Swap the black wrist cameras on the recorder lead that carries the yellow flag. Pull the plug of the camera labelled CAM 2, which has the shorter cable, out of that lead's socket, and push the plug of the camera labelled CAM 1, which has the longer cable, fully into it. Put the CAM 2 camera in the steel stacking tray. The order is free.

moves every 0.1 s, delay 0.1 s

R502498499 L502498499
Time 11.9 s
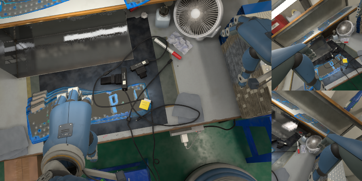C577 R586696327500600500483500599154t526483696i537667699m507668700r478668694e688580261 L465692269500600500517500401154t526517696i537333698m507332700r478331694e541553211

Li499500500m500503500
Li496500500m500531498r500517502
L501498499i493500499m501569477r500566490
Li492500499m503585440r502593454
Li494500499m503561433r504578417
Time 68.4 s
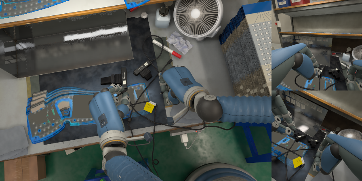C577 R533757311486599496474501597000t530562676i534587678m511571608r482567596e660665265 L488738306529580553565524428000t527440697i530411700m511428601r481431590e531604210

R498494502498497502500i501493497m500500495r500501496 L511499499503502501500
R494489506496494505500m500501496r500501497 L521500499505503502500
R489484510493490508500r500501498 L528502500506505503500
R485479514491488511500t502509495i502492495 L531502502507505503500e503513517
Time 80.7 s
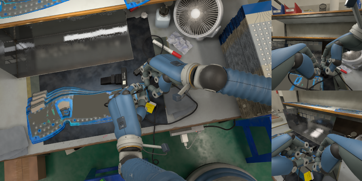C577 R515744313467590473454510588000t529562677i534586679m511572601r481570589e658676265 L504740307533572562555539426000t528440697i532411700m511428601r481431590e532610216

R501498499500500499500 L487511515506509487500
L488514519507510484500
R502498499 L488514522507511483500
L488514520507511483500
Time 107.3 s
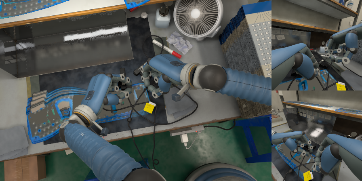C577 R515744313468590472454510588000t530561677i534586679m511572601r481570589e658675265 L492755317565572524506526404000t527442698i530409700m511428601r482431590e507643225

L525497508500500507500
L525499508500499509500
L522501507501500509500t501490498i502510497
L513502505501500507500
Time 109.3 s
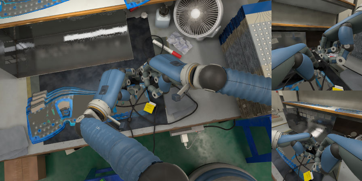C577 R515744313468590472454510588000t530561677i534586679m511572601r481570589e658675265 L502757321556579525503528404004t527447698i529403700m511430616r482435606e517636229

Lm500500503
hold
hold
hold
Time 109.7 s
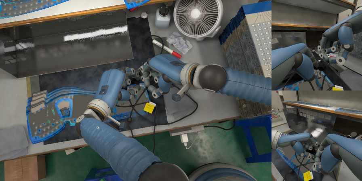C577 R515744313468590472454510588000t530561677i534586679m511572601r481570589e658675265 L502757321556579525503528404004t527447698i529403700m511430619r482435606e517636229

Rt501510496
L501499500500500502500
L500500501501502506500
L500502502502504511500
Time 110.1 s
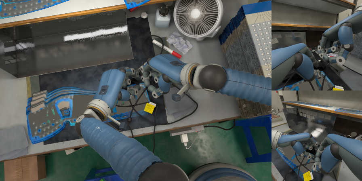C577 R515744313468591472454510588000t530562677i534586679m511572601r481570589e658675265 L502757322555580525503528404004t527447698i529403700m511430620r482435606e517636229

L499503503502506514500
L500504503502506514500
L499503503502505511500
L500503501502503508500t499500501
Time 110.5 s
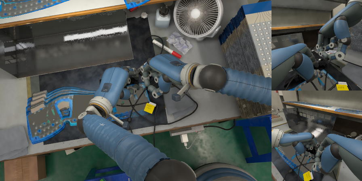C577 R515744313468590472454510588000t530562677i534586679m511572601r481570589e658675265 L500759323544587524492530405004t528446697i529403700m511430620r482435606e521635231

hold
Lt498502501
L501500499500500501500t497503501
hold
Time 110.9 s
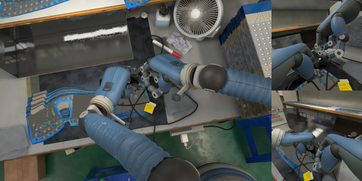C577 R515744313468590472454510588000t530562677i534586679m511572601r481570589e658675265 L500759323541588524490531405002t528444698i529403700m511430620r482435606e522635231

Lt496504501
hold
Lt496505500
L501500499499500500500t496505500
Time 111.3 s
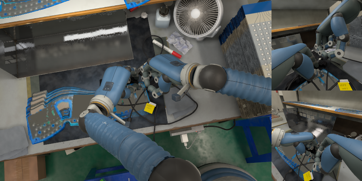C577 R515744313468590472454510588000t530562677i534586679m511572601r481570589e658675265 L500759323540588524489530405002t528445698i529403700m511430620r482435606e523635231

L501500500494499500500
L501499502488498501500t496505501
L501499503483497501500t496505501
L501500503481497502500t496505501
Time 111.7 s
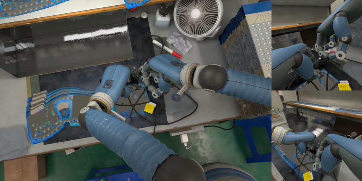C577 R515744313468591472454510588000t530562677i534586679m511572601r481570589e658675265 L500759324540590515491520402004t526446698i529403700m511430620r482435606e527635234

L501501502486497502500t496505501
L500500500
hold
Lt498505501
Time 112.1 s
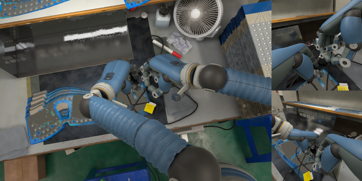C577 R515744313468590472454510588000t530562677i534586679m511572601r481570589e658675265 L500760324539592504493507400004t525447698i529403700m511430620r482435606e533636237

hold
hold
L502501500497502503500t499505501
L503502502494503506500
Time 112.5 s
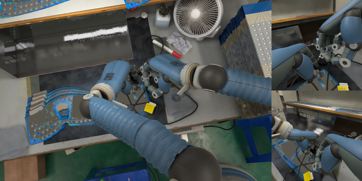C577 R515744313468591472454510588000t530562677i534586679m511572601r481570589e658675265 L500760324538592504493507400004t525447698i529403700m511430620r482435606e533635237

L503502503492504509500
L503502503492503509500
Lt498504500
L502502500
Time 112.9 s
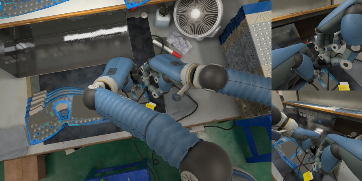C577 R515744313468590472454510588000t530562677i534586679m511572601r481570589e658675265 L500760324530595495489498401004t526448698i530405700m511430620r482435606e539637240

hold
Li499497500
Lt498502501
R502498499 L501500499500501501500t499498501i500502501
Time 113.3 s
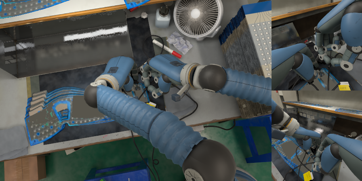C577 R515744313468590472454510588000t530562677i534586679m511572601r481570589e658675265 L500761325529595494489497401005t526448698i529405700m511430620r482435606e541637240

Lt500496501i500502501
Lt500495500i501504500
Lt499494500i501507500
Lt499498499i500502499
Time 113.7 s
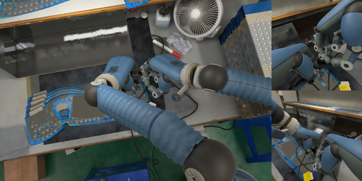C577 R515744313468590472454510588000t530562677i534586679m511572601r481570589e658675265 L500761325528596493489496401000t528444699i530407700m511430620r482435606e541637241

Lt499494498i500506498m500500499r500500499
Lt500489497i502510497m500501495r500500495
Lt500486497i502513497
Lm500501495r500500495
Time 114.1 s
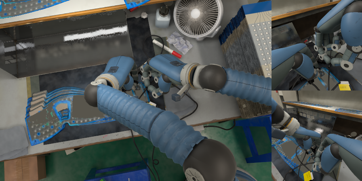C577 R515744313468590472454510588000t530562677i534586679m511572601r481570589e658676265 L499761325528596493488496401000t528442698i530409701m511430617r482435603e541637241

Lm500500495r500500495
Lm500500495
Lm500500495r500499496
Lm500500495r500499496
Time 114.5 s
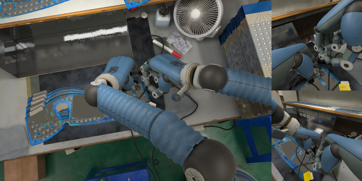C577 R515744313468590472454510588000t530562677i534586679m511572601r481570589e658675265 L499761325528596493488496401000t528442699i530409701m511430610r482435598e541637241

hold
Lm500500495r500499496
L502497498
L502492498m500499496r500498497
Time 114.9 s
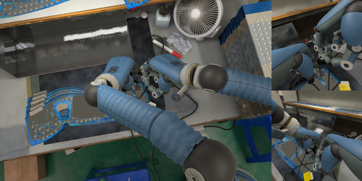C577 R515744313468590472454510588000t530562677i534586679m511572601r481570589e658675265 L499761325528596493488496401000t528442699i530409701m511430604r482433593e541637241

L500488498502500498500
L498487498504500497500i502513496m500498498r500498498
L494487496506500494500
L490487495509499490500
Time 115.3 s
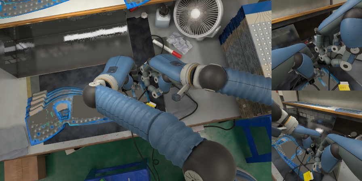C577 R515744313468590472454510588000t530562677i534586679m511572601r481570589e658675265 L499758324530595495488499401000t527442699i530409701m511428601r482431590e541636240

L488488493511499488500
L488490493511499487500
L491493494510500489500
L495497496506500492500
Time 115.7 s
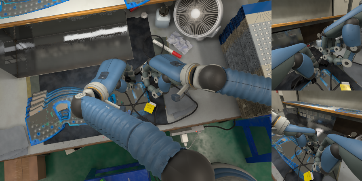C577 R515744313468591473454510588000t530562677i534586679m511572601r481570589e658675265 L495754323543590507490513401000t527442699i530409701m511428601r482431590e527636234

L500502497504500495500
L502506498
L503506498t500494498i501506498
Lt499500500i500501500
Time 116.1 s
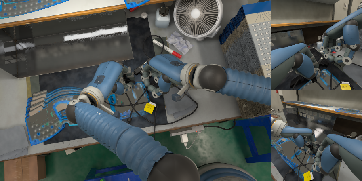C577 R515744313468590473454510588000t530562677i534586679m511572601r481570589e658675265 L495756323547588510490516402000t527442699i530409701m511428601r482431590e523638233

L502500499t500502500i500499500
Lt500503500i500497500
Lt500504500i499496500
Lt500505499i499494499m500500503r500502504
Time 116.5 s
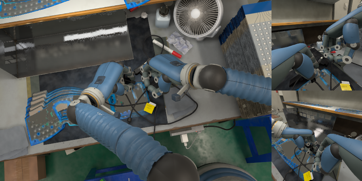C577 R515744313468590472454510588000t530562677i534586679m511572601r481570589e658675265 L495757323547588510491516402001t527444699i529406701m511428601r482431590e523639233

Li500497499m500505507r500502508
Lt499502499i500499499m500500508r500502508
Li500501500m500503508r500501509
Lm500499511r500502508
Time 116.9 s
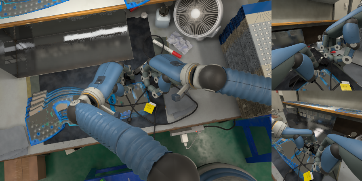C577 R515744313468590472454510588000t530562677i534586679m511572601r481570589e658675265 L495757323547588510491516402006t527448698i529403700m511430610r482434599e523639233

Lt499500500r500502507
Lt499500500
Lm499499502
Lt499499501r500500501
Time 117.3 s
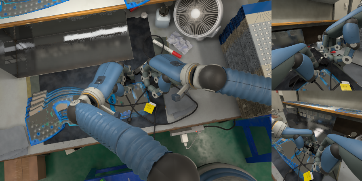C577 R515744313468590472454510588000t530562677i534586679m511572601r481570589e658675265 L495757323547588510491516402005t527448698i529403700m511430618r482436606e523639233

Lm500500501
hold
Lt499499500
hold
Lt499499499
hold
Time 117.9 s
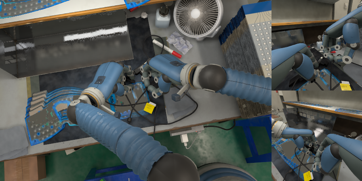C577 R515744313468590472454510588000t530562677i534586679m511572601r481570589e658675265 L495757323547588510491516402005t526447699i529403700m511430619r482436607e523639233

Lt500499499
L502498499500500501500
L503498499502497505500
L504498499503494510500t500501500
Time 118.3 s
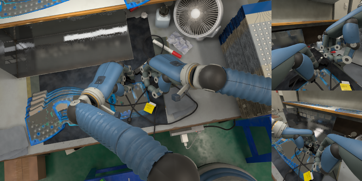C577 R515744313468590472454510588000t530562677i534586679m511572601r481570589e658675265 L496757323546588511491517402003t526446697i529403700m511430619r482436607e523638233

L505498500505491514500
L505499499505491516500
L505500500504491515500
L503502500503493513500
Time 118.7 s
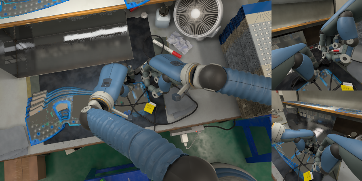C577 R515744313468590472454511588000t530562677i534586679m511572601r481570589e658675265 L496757324531593520498521402004t526447698i529403700m511430619r482436607e530630232

L503502501502495509500
L501502501
R501498499501500501500
hold
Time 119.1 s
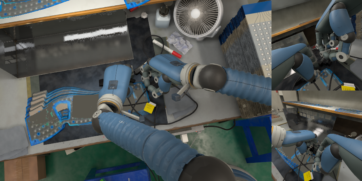C577 R515744313468590472454511588000t530562677i534586679m511572601r481570589e658676265 L496758324521595524502524403004t526447698i529403700m511430619r482436607e536626232

Lt500499501
hold
hold
hold
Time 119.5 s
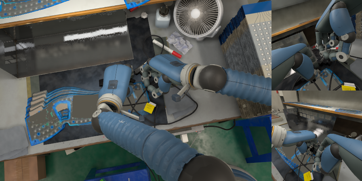C577 R515744313467590473454510588000t530562677i534586679m511572601r481570589e658676265 L496759324521595523501524403003t526446698i529403700m511430619r482436607e536626232

hold
L501498499499500500500
L501499501495501499500t500501500
R502498498 L501499503491502499500
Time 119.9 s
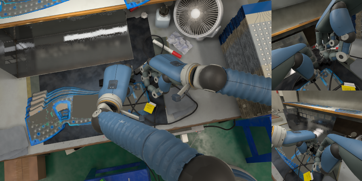C577 R515744313467590473454510588000t530562677i534586679m511572601r481570589e658676265 L496759324521595523501523403003t527446698i529403700m511430619r482436607e537626232

L501499505489502499500
L502499505489502499500
L502498503493501500500t500501500
Lt500501499
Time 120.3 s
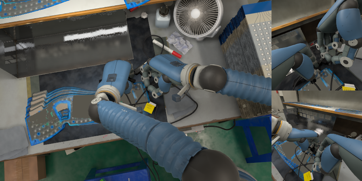C577 R515744313467590473454510588000t530562677i534586679m511572601r481570589e658675265 L496759325523597510499511401004t527446698i529403700m511430619r482436607e539629235

hold
hold
L501498499500500500500
Lt500498501i501505500
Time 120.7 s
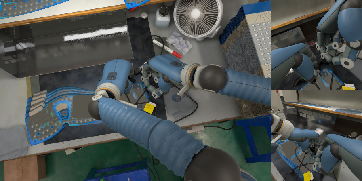C577 R515744313467590473454510588000t530562677i534586679m511572601r481570589e658675265 L496759325523597508499509400004t527447697i529403700m511430619r482436607e540629236

Lt500497501
Li501506500
Lt500495500i500501500
Lt500496499i500505499r500500499
